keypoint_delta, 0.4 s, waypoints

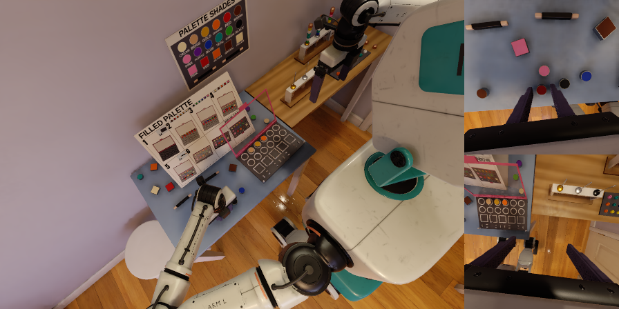R 248 591 512, 0 100 0, 79 0 61, 128. L -143 836 148, 0 100 0, 73 0 68, 44. Base. Camera 857, -12 90 43, 99 13 0

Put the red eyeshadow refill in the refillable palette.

R499500500 L500500500483499484517499516 B500500500
